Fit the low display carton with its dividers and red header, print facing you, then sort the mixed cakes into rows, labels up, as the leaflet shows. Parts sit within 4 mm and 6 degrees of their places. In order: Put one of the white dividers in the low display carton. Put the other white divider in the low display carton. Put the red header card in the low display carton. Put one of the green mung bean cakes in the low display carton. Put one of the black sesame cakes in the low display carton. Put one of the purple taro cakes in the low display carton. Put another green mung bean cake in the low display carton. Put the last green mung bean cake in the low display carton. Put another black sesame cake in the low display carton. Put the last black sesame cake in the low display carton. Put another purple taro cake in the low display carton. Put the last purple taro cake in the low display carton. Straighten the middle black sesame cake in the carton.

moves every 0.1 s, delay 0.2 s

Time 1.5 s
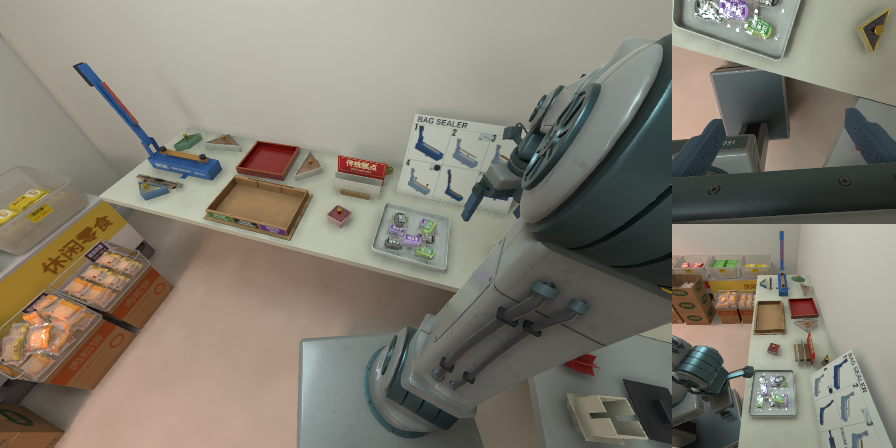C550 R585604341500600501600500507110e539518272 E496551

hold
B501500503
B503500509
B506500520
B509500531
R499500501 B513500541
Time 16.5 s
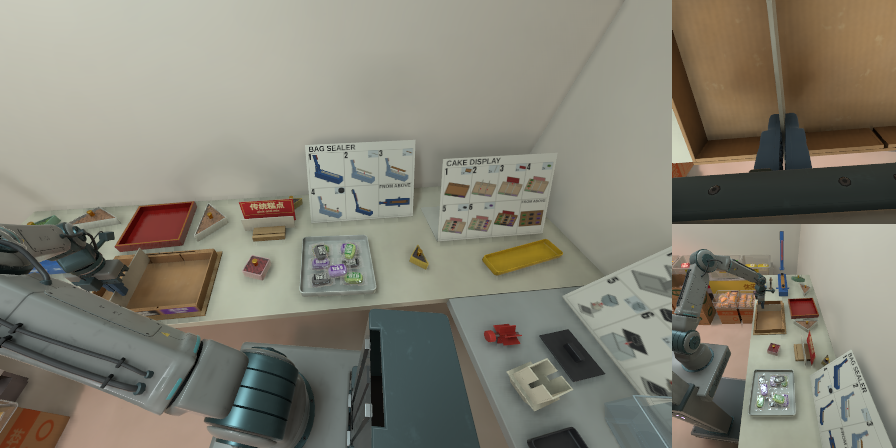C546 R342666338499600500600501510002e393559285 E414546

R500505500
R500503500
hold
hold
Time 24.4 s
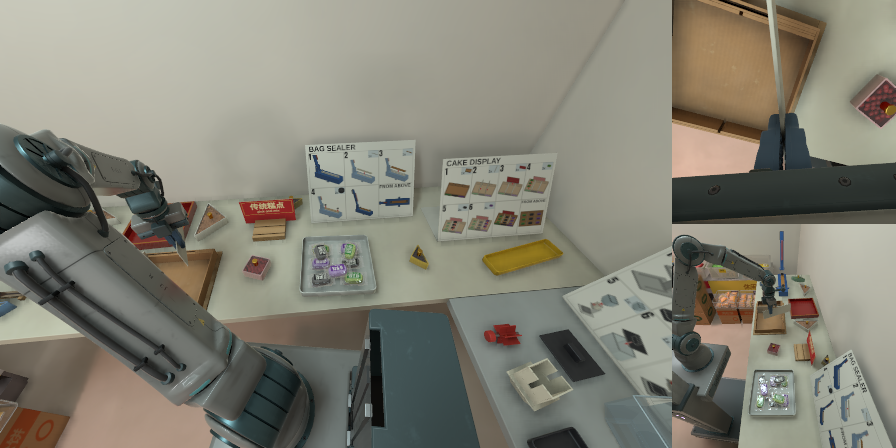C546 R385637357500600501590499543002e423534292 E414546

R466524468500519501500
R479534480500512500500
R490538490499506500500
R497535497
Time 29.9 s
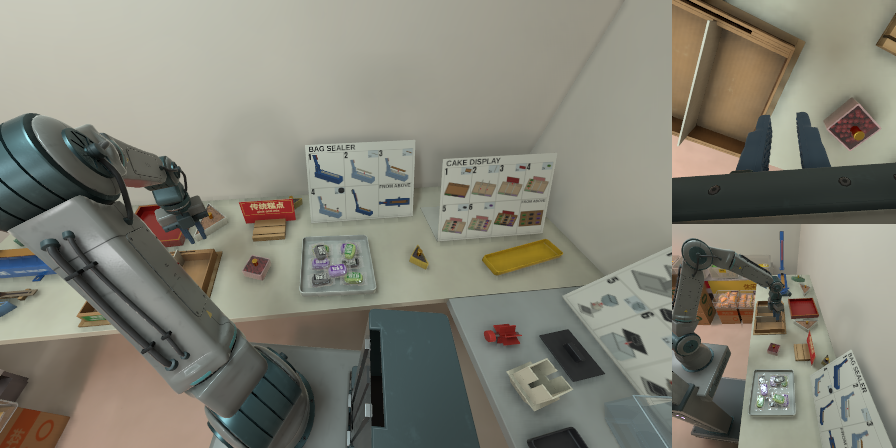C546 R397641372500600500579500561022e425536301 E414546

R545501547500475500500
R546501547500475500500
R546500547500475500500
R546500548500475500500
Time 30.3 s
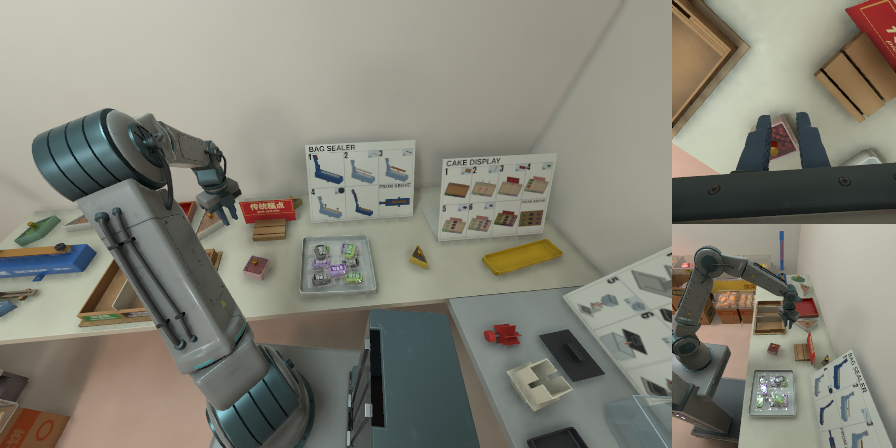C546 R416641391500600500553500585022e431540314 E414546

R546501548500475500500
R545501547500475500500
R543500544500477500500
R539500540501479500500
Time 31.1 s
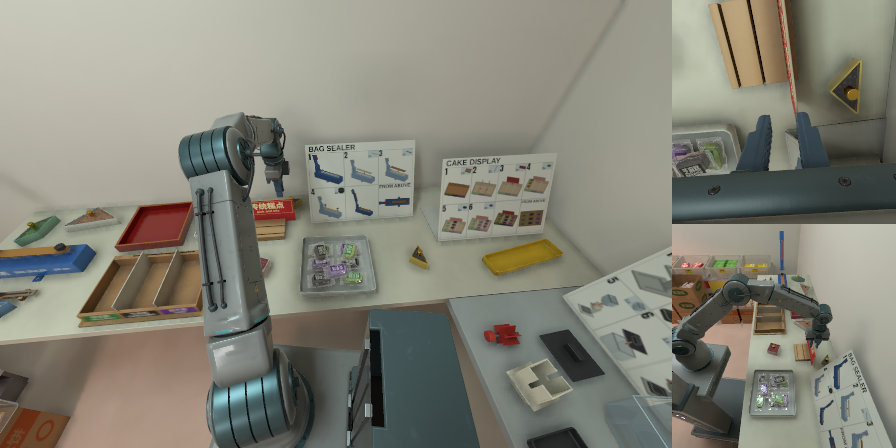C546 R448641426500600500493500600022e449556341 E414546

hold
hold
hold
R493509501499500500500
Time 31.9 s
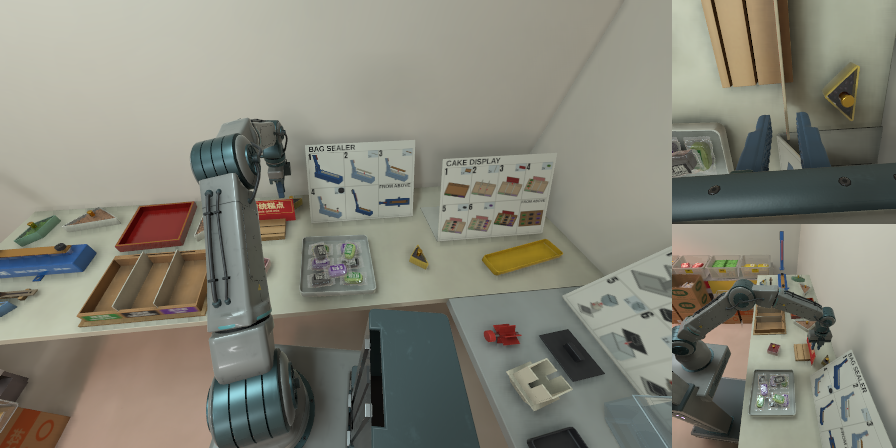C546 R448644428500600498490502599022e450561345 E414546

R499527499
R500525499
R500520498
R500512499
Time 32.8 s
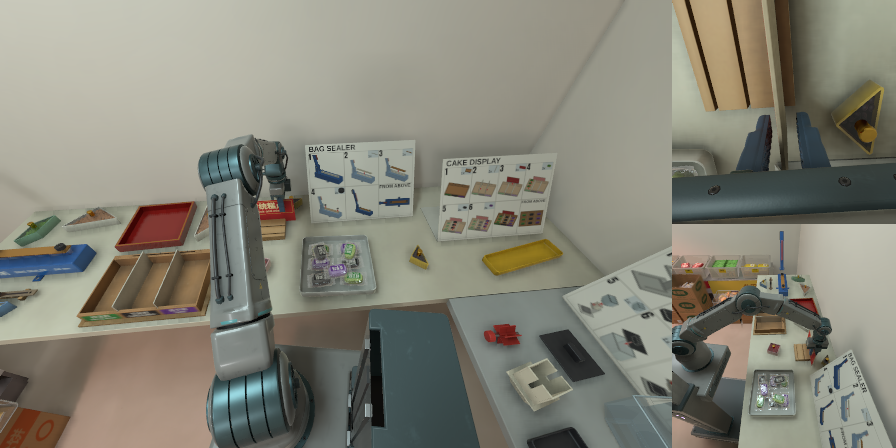C546 R446662428500600496490504599022e448569350 E414546

hold
hold
hold
R500500500500500500500
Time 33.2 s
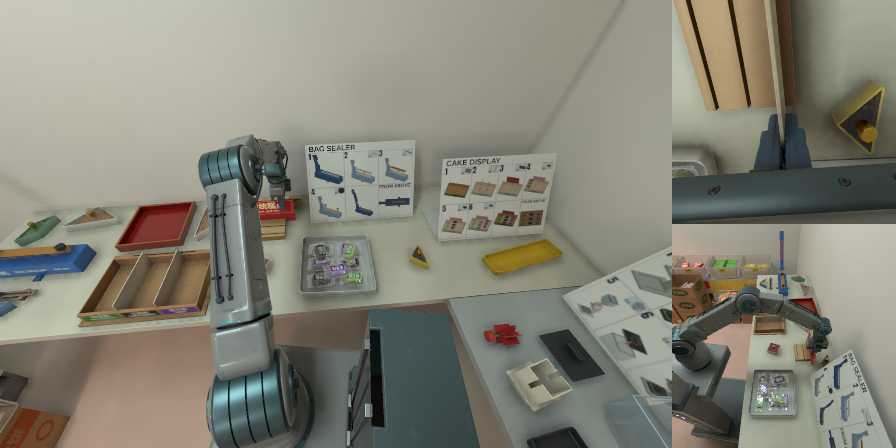C546 R446662428500600496490504599002e448569350 E414546

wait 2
R500487501
R499473501
R498456500
R494450497e496480486
R480454488
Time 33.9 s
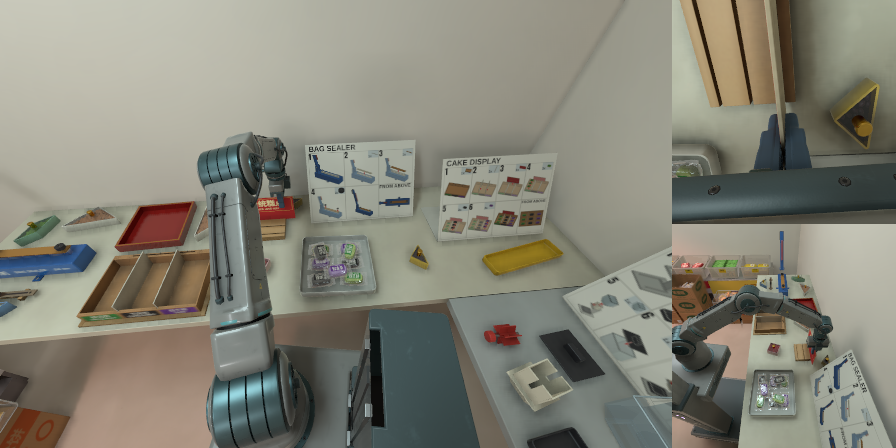C546 R446659428500600495490505599002e449567348 E414546

R464467479500500500500
R452483471
R448493469501500500500
R446499467
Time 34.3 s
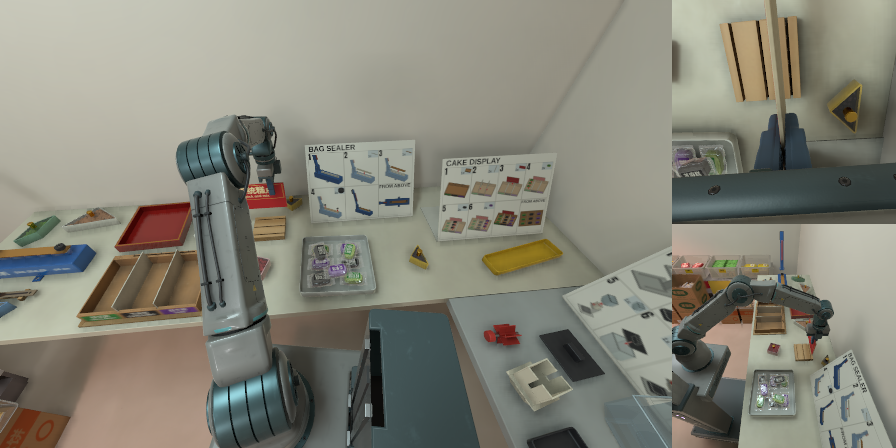C546 R440641425500600496490504599002e445558341 E414546

R445500467
R446500467501500500500
R446500468
R446500467
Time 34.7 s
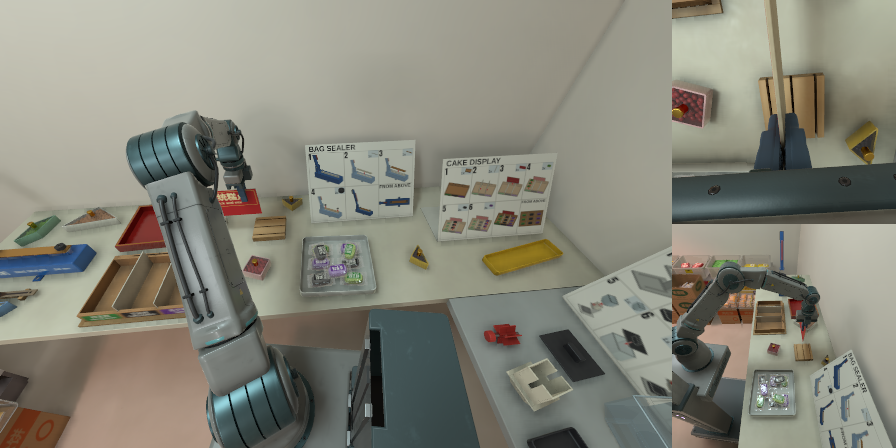C546 R417638410500600497490503599002e436551331 E414546

R445500467500500501500
R446500467
R446499468501500501500
R446500468
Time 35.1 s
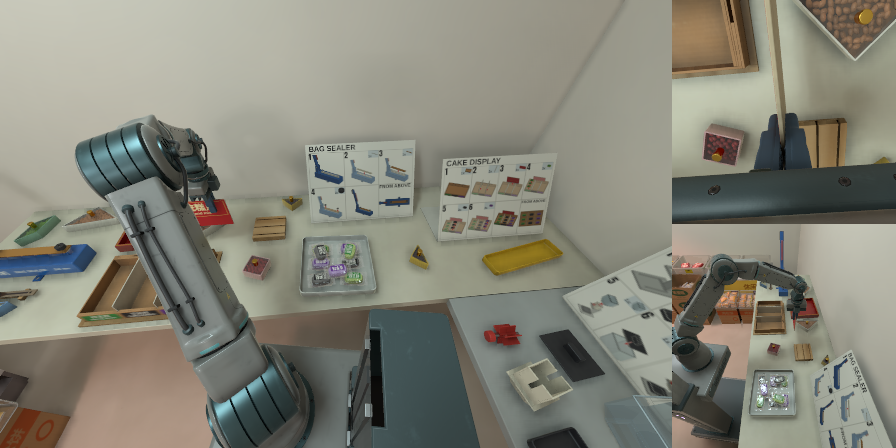C546 R398638399500600498490502599002e427548323 E414546

R448502469501500500500
R458512475
R471523482
R485528491
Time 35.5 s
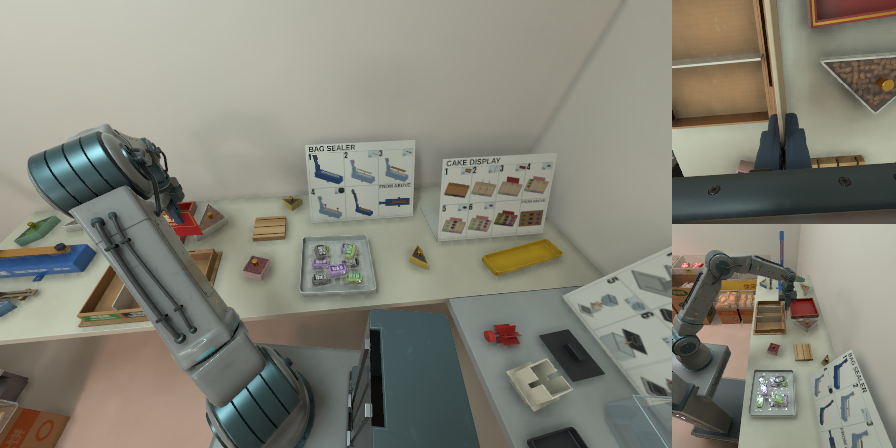C546 R373638384499600499490501599002e419548316 E414546

R495524497
R500514500
hold
hold
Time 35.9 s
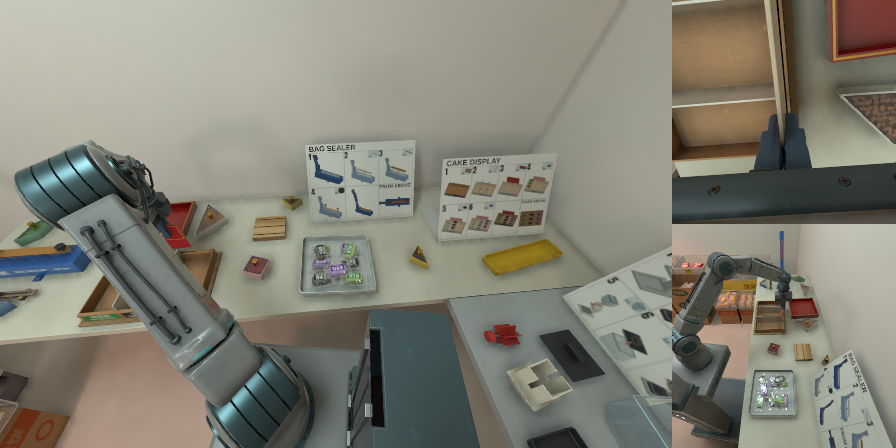C546 R365648379500600499490501599002e414552316 E414546

hold
R500504500500500501500
R500508500500500502500
R500509500
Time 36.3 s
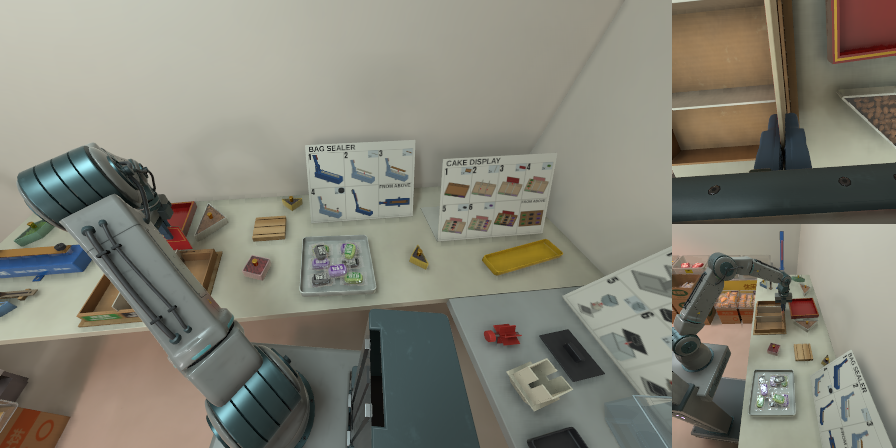C546 R366649379499600500490500599002e413553316 E414546

R500506500
R500505500
R500504500
R500504500500500499500
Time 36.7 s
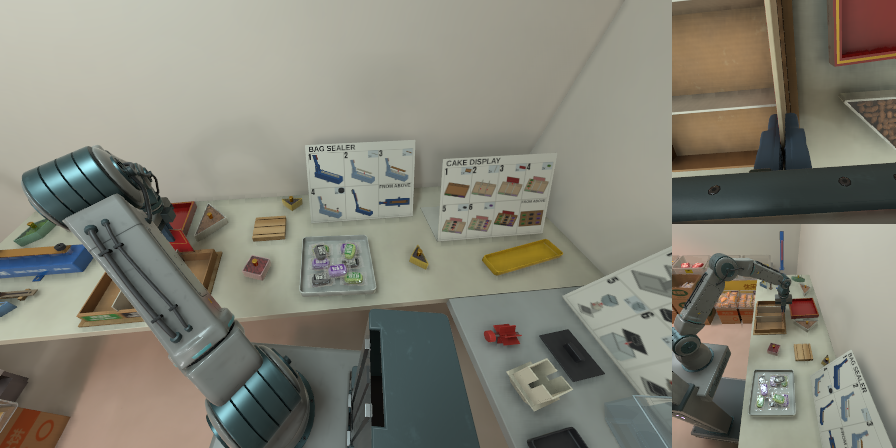C546 R366652379498600499490500599002e413553317 E414546

R499503500500500498500
hold
hold
hold
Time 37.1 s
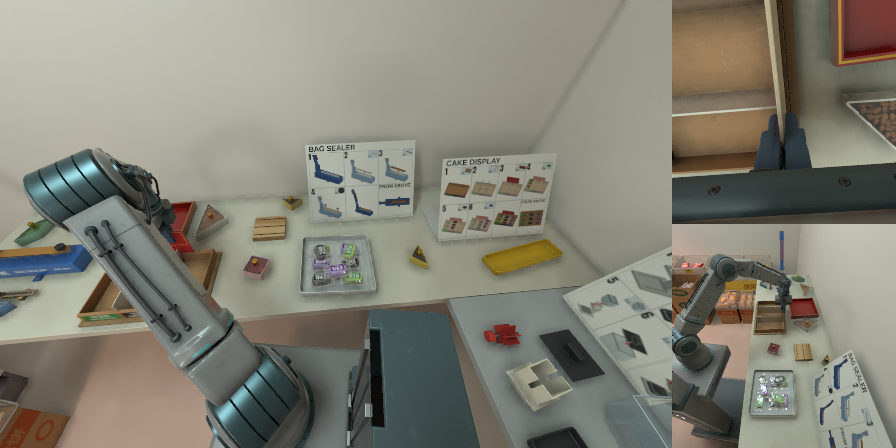C546 R365654379499600499490500599002e412555317 E414546

R500505500
R500510500
R500514499
R500514499
R500513500e494506500
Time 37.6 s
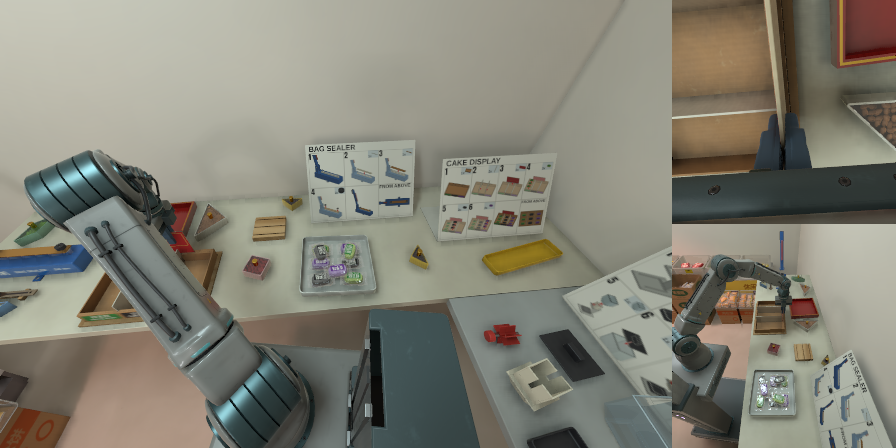C546 R365655379499600500490500599002e412556318 E414546

R500511500
R500508500
R500506500
hold
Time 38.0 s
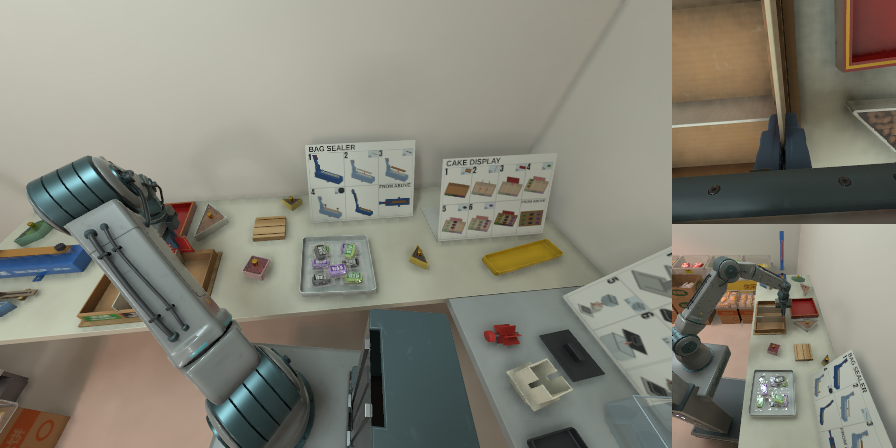C546 R365660379499600499490500599002e410558318 E414546

hold
R500501500500500500520
hold
hold
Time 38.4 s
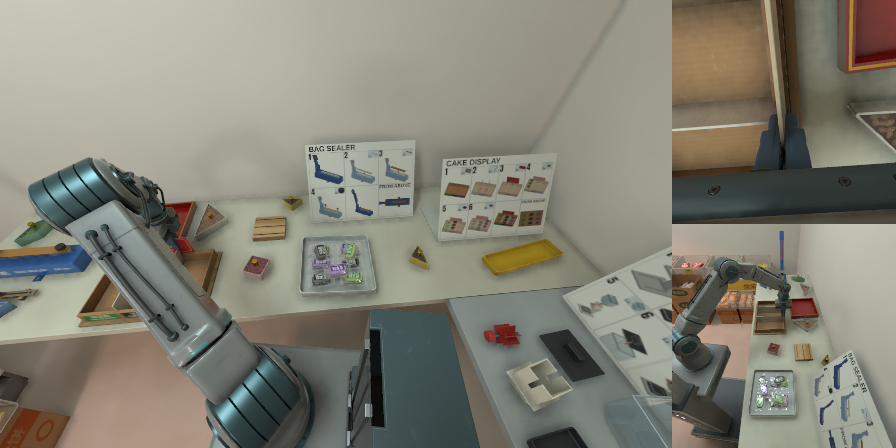C546 R365662379500600499490501599002e409559318 E414546

hold
hold
hold
R500487499500500500529
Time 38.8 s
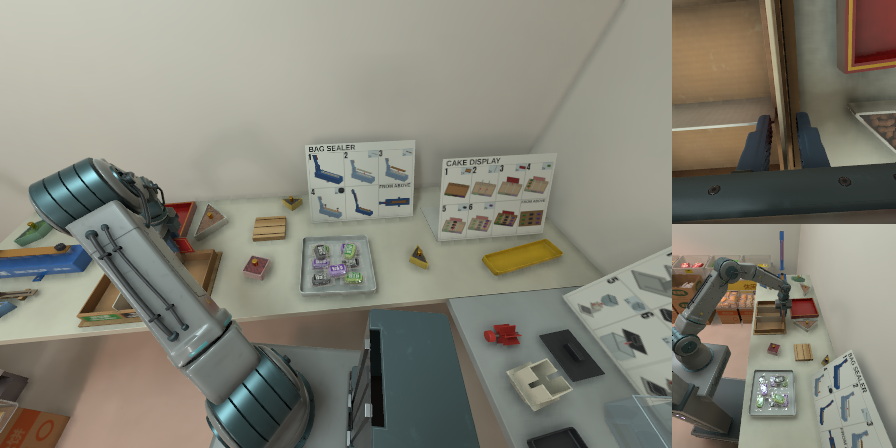C546 R365662379500600499490501599022e409559318 E414546

R500472499
R503457500501501500500
R510455501500504500500
R530466501500511500500
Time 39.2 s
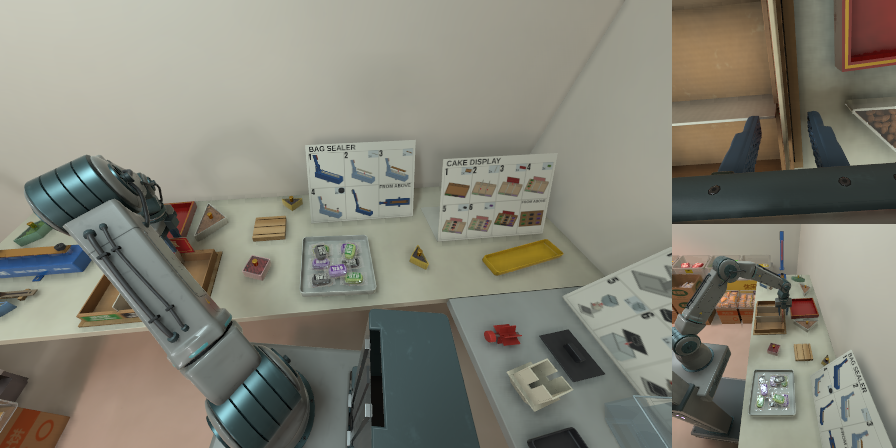C546 R365659379500600499490501599042e411556317 E414546

R552483501500519500500
R566495501500524500500
R567498501500525500500
R566499501500525500500
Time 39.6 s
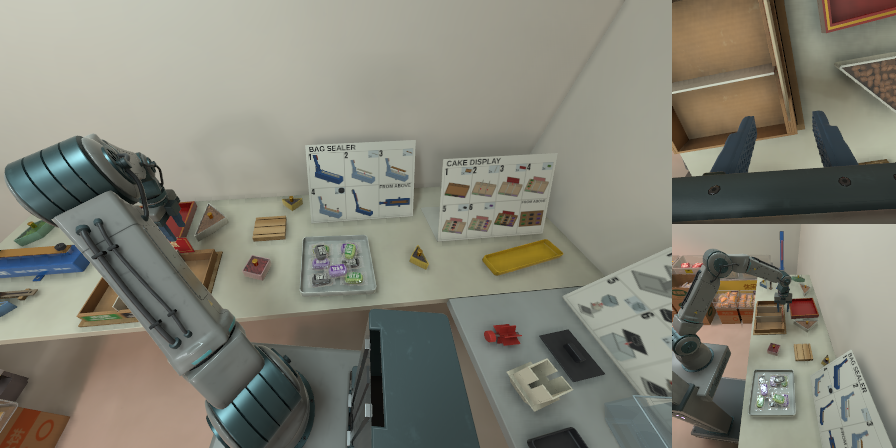C546 R373645379499600500500500600051e418547313 E414546

R567500500500525499500
R567500501500525499500
R566500501499525499500
R566499501500525500500
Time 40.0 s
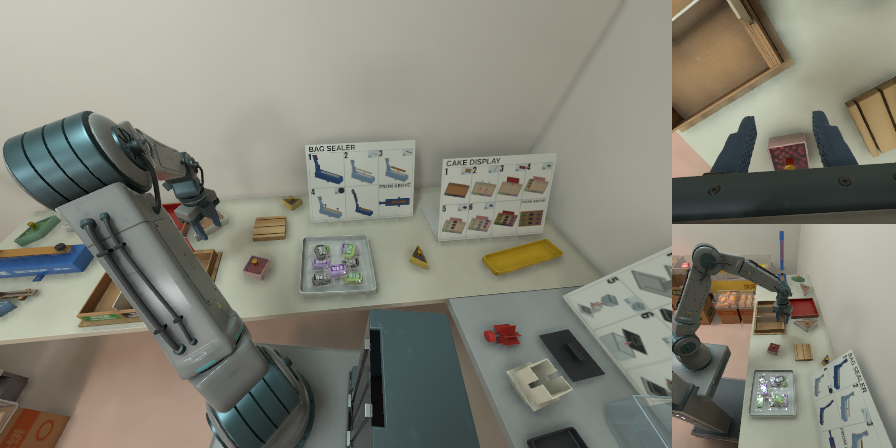C546 R403644380499600500539500592051e429538310 E414546

R567500500500525500500
R567500500500525500500
R566500501499525499500
R566500501500525499500e514498506
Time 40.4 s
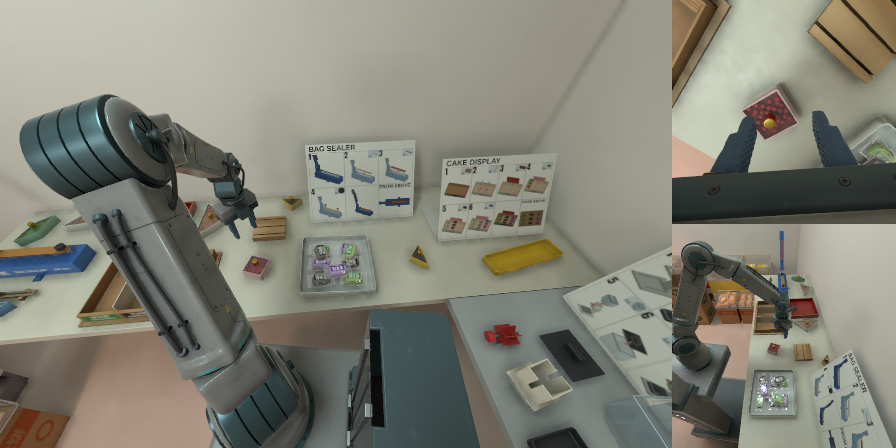C546 R430644381499600501568500573051e438534309 E414546

R566500501500525499500e513500507
R567500500500525500500e515502510
R567500501500525500500
R566500501500525500500
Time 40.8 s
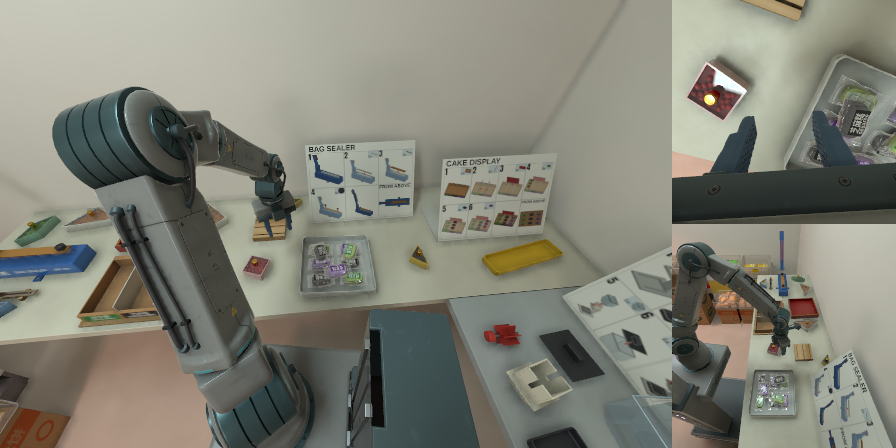C546 R457644381500600500589500545051e445533312 E414546

R566500501500525499500
R566501500500525499500
R564503500500524499500
R555514500500520500500
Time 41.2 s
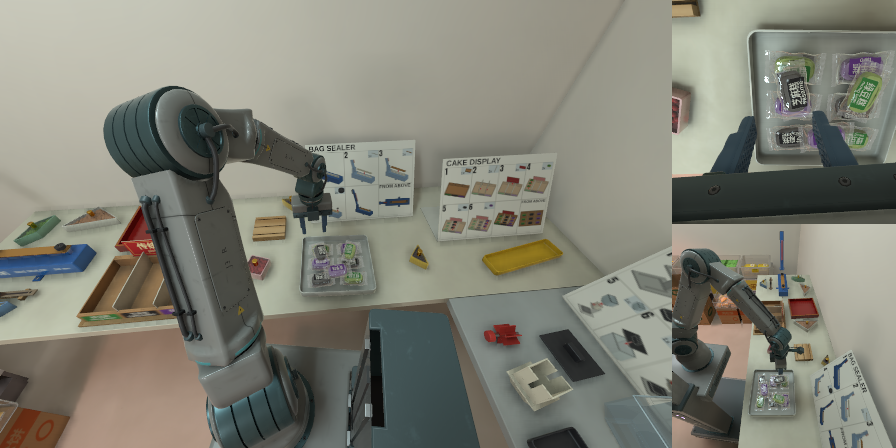C546 R484644382499600500599501511051e452535318 E414546

R544526501500516500500
R527531500500510500500
R513527500500505499500
R503516500
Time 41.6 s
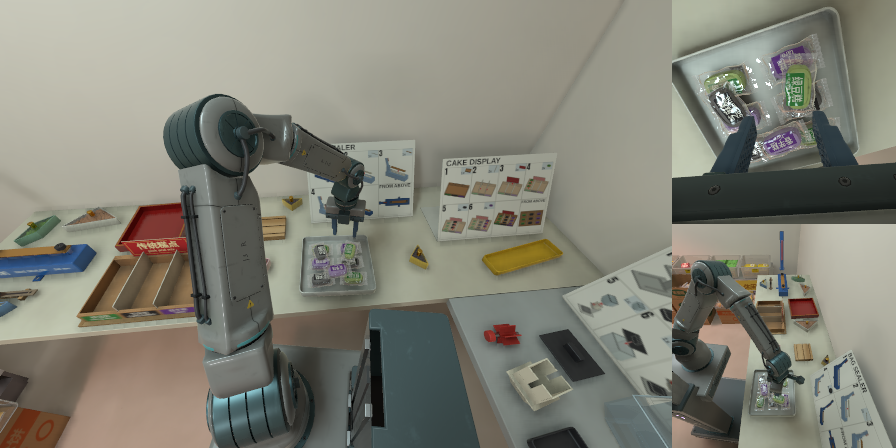C546 R507649382499600500598501482051e460541328 E414546

hold
R500500500
hold
hold
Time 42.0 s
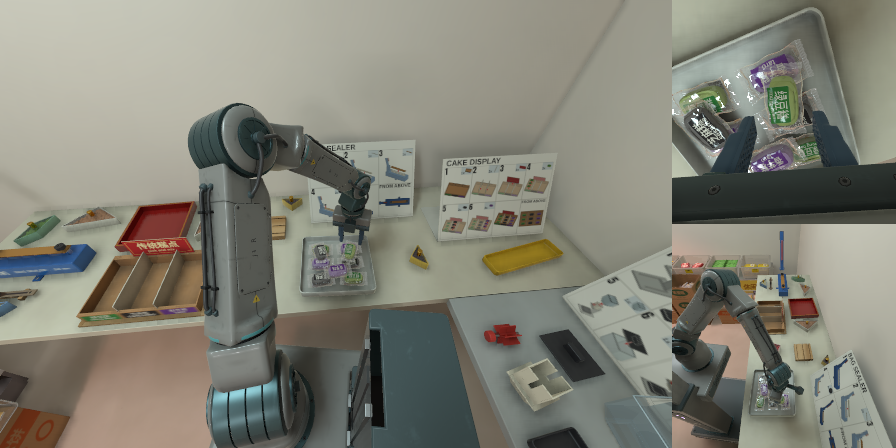C546 R510657382500600500597500477051e462545332 E414546

R500510500
R500521501
R500528501
R499528501
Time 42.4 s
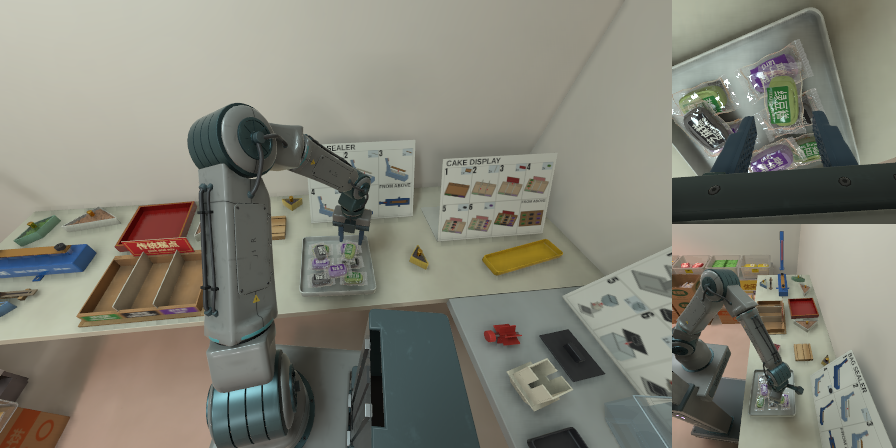C546 R510657382500600500597500477051e462545333 E414546

R500524499
R500519500
R500511500
hold
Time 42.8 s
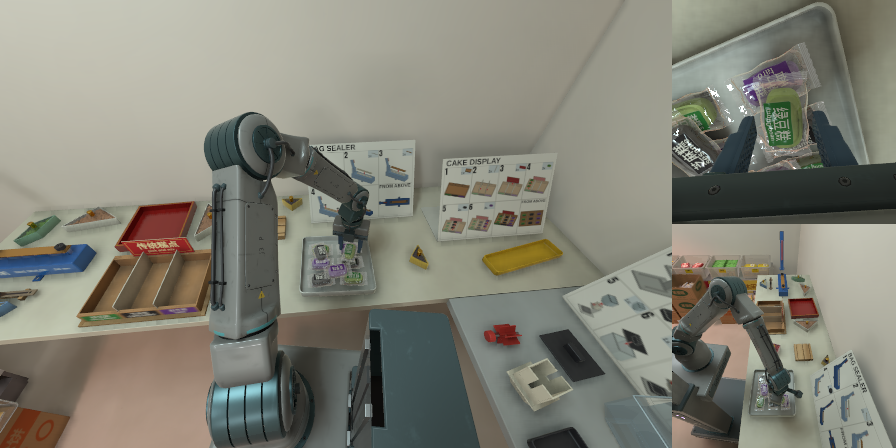C546 R510669383500600500597500477051e464550338 E414546

hold
R500500500
hold
R500500500500500501485
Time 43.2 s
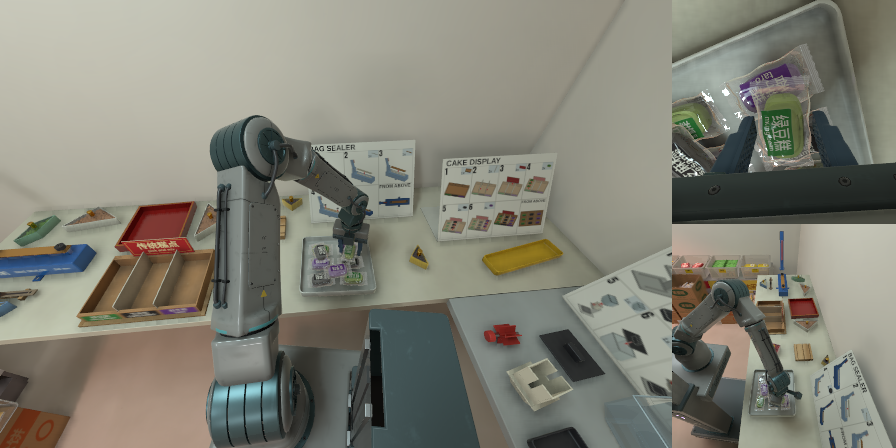C546 R510671383500600500597500477051e464552340 E414546

hold
hold
hold
hold
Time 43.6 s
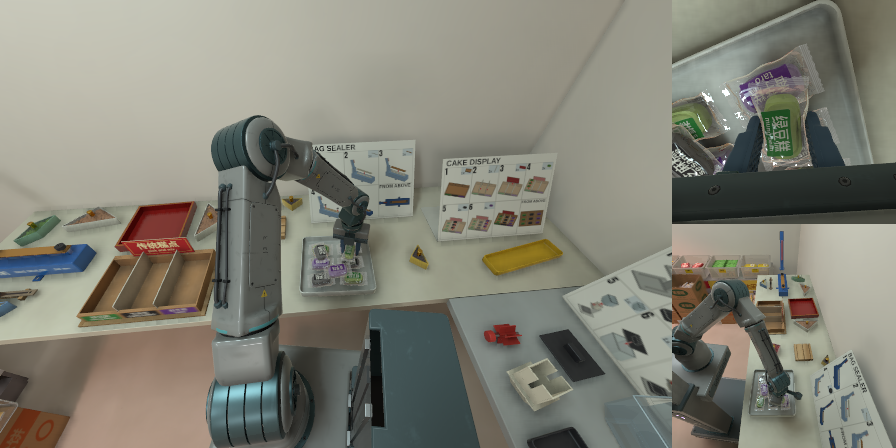C546 R510672383500600500597500477037e465552340 E414546

hold
R500486500
R500471500
R499454500e488479479
R495446499500499499500
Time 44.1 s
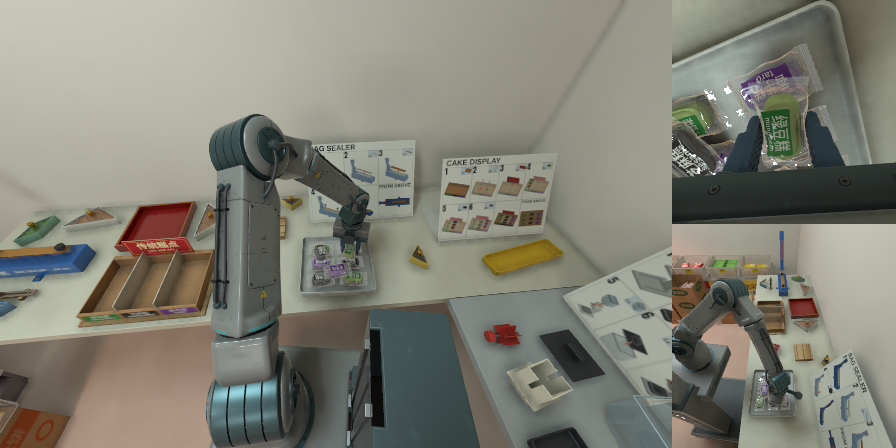C546 R510668382499600500597501477037e464551339 E414546

R480446498500494499500
R464454495500489498500
R448472493499485498500
R439488492499483498500
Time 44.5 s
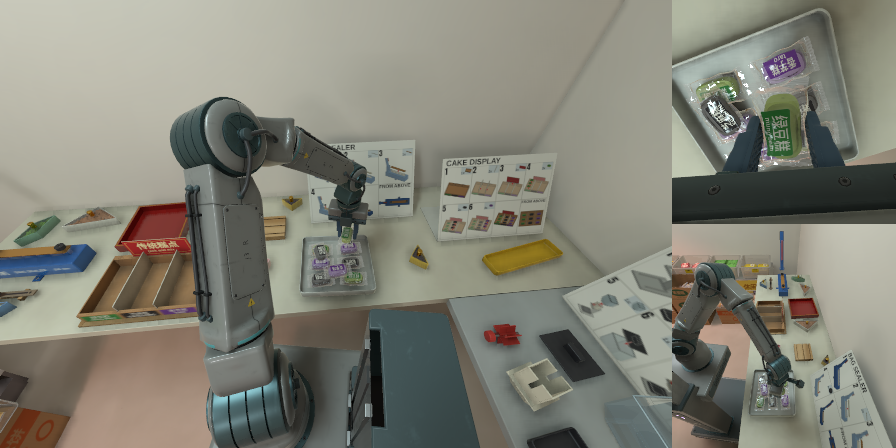C546 R505648382500600501598500482037e459541328 E414546

R435498492499481498500
R435499492500481498500
R435500491500481498500
R435500492501481498500
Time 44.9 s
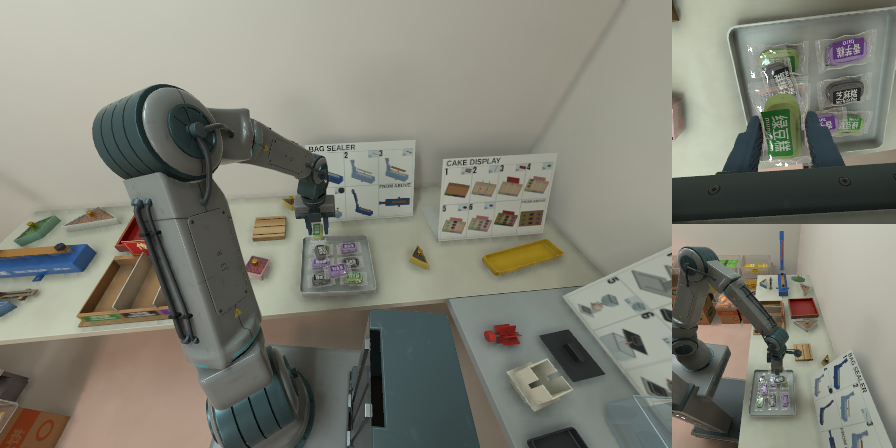C546 R481643379504600500600496507037e450534315 E414546

R435500492501481498500
R434500492501481498500
R434500491501481498500
R434500492501481498500
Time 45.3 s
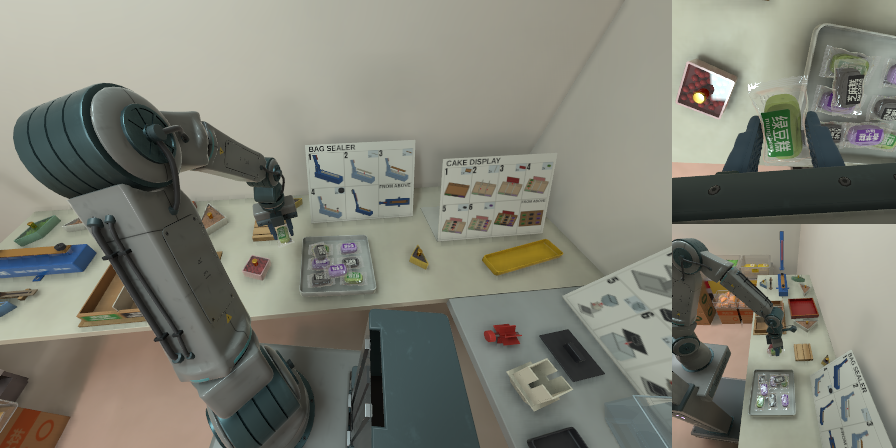C546 R455643375507600503594493533037e443531305 E414546

R435499492501481498500
R434500492501481499500
R434500493501481499500
R434500492501481499500e475508492
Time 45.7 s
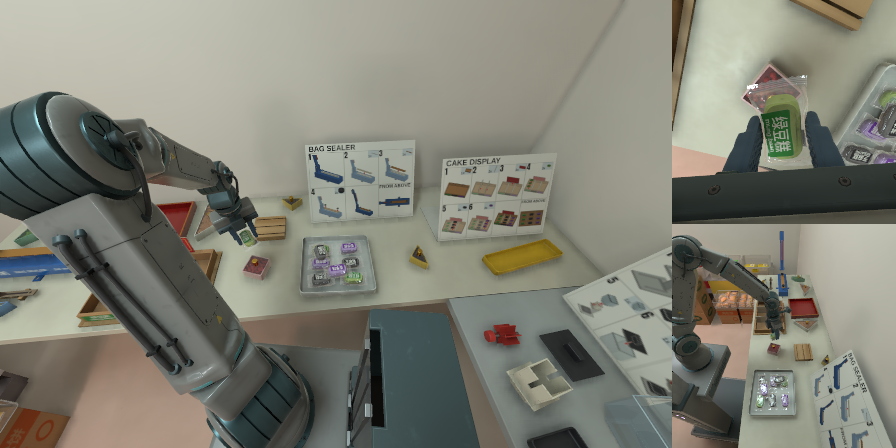C546 R431643372508599506584490554037e435531299 E414546

R434500492502481499500
R434500492502481499500
R435500493502481499500
R434500493502481499500
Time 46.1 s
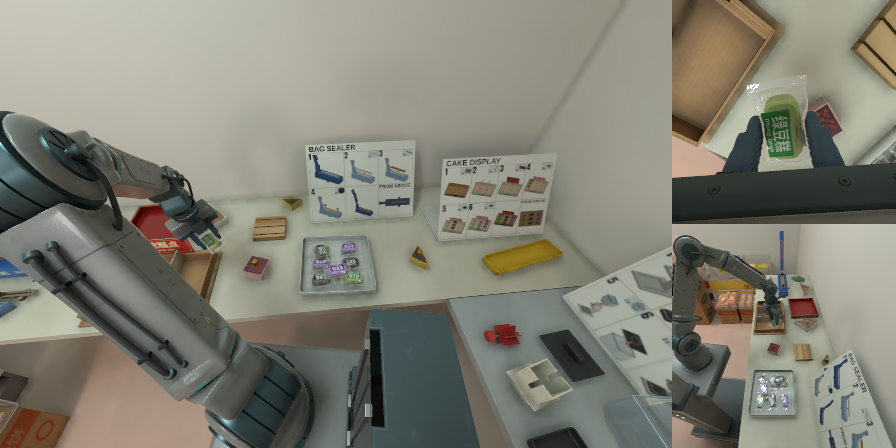C546 R401643368508599511564487576037e426534296 E414546

R433500492502481499500
R433500491502481499500
R434500492502482500500
R434500492503482500500
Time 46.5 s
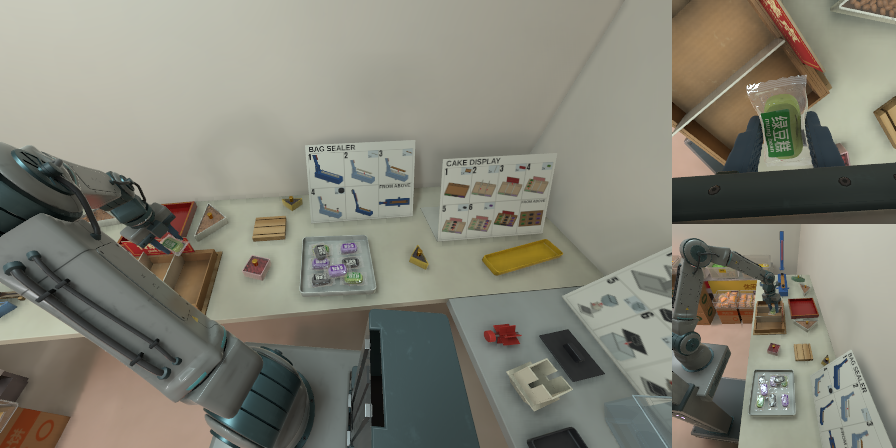C546 R375643365507599515541483590037e416539294 E414546

R434500492503481500500
R434502492502481500500
R437507495502482501500
R443515497502484501500
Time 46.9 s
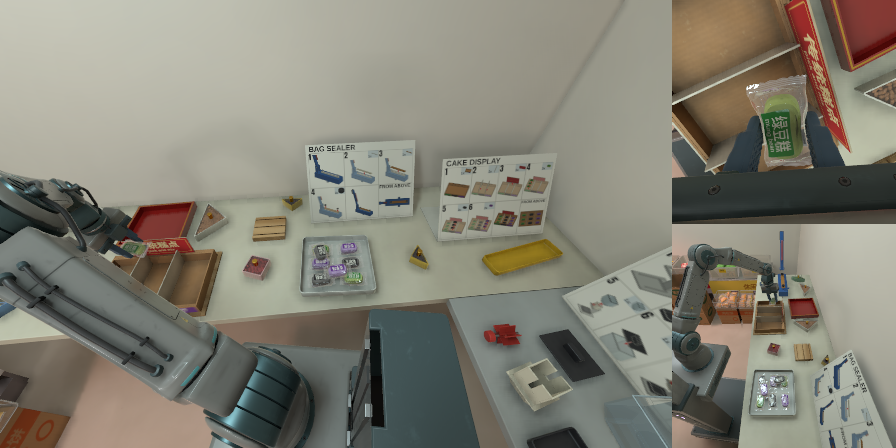C546 R351642361503598520520480596037e405548294 E414546

R459528502502488501500
R476539506501493500500
R491538509
R497529507
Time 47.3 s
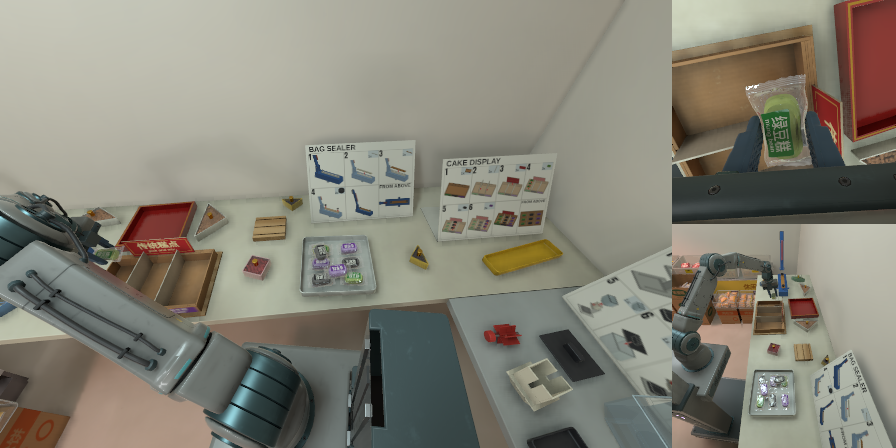C546 R328648360498597522498478597037e395560297 E414546

R500515504500500501500
hold
hold
hold
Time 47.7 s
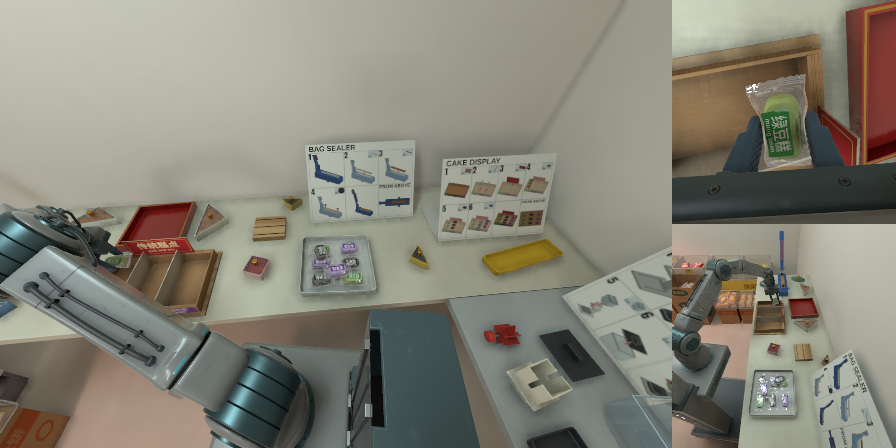C546 R326661362498597522496478597037e391568301 E414546

R501509500500499500500
R501519500
R500528501500498500500
R500528501500498500500
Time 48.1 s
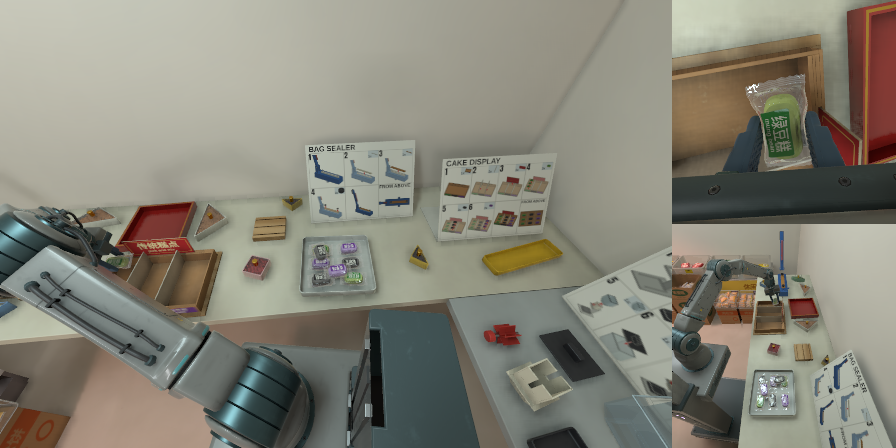C546 R326663362498597522495478597037e391569301 E414546

R500525502
R500519501
R499513502
R500507503
